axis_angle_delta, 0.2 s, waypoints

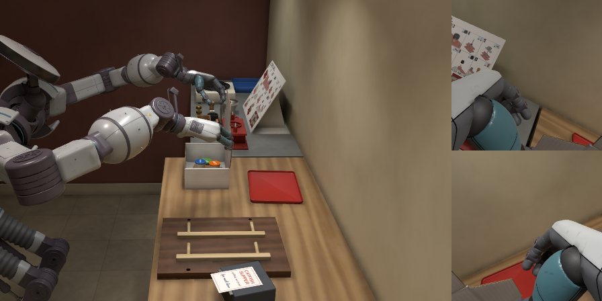R 821 -164 237, 42 65 -63, 85 -53 1, 48, tips 21 23 153, 30 92 154, 6 92 155. L 827 277 241, 44 -63 -63, -82 -57 0, 48, tips 21 -24 153, 30 -92 155, 6 -92 154. Base. Camera 740 -1707 866, 6 92 -40, 100 -6 3

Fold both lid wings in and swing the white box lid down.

right position: 1.4 0.9 0.2; rotation: 0.40 -0.14 -0.90 3.3; thumb: 0.0 0.0 0.0; index: 0.0 0.1 0.0; middle: 0.0 0.0 0.0
left position: 0.7 -1.0 0.1; rotation: -0.74 -0.67 -0.04 1.6; gripper: 4.8; thumb: 0.0 0.0 0.0; index: 0.0 0.0 -0.1; middle: 0.0 0.1 0.0
base: 0.0 0.0 0.0
